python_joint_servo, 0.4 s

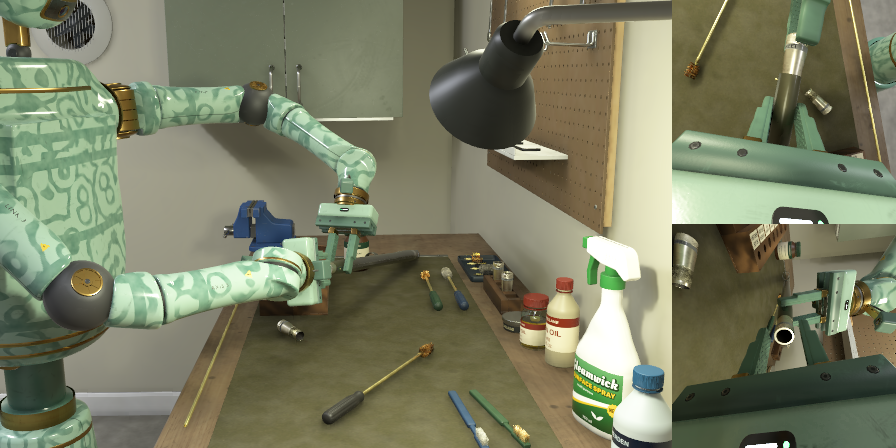R joints 47 1 -60 66 -86 43 0, 476 192 1054, 7 97 -22, -13 23 97, 37. L joints 99 52 -122 81 -62 67 72, 486 272 1040, -5 -54 -84, -99 12 -1, 28. Torso joints 452. Base. Camera 827 -1016 1397, -25 95 -20, 97 26 -1
right.servo_j([0.818, 0.025, -1.043, 1.155, -1.506, 0.745, -0.005])
right.gripper.move(0.037)
left.servo_j([1.721, 0.908, -2.129, 1.413, -1.086, 1.170, 1.248])
left.gripper.move(0.028)
torso.move(0.452)
base.move(0.000, 0.000, 0.000)

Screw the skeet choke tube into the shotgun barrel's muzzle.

right.servo_j([0.817, 0.026, -1.043, 1.163, -1.528, 0.739, -0.874])
left.servo_j([1.724, 0.907, -2.128, 1.411, -1.088, 1.183, 1.225])
left.gripper.move(0.000)
